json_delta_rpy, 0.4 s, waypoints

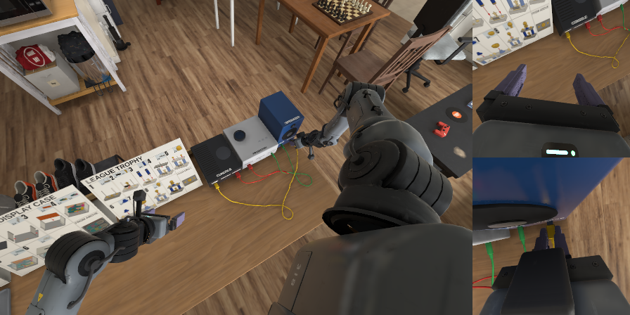R 182 -701 47, 42 -26 -87, -52 -85 0, 16. L 442 -32 337, 11 -42 -90, -92 -39 7, 94. Base. Camera 191 -54 980, 22 -39 -90, -87 -50 0

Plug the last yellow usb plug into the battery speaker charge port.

{"right": {"position": {"x": 11.2, "y": -7.5, "z": 2.0}, "rotation": {"roll": -0.2, "pitch": -0.4, "yaw": 0.0}, "grip": 0.00}, "left": {"position": {"x": 0.7, "y": -0.5, "z": 0.3}}, "base": {"forward": -0.1, "left": 0.1, "turn_left": 0.0}}
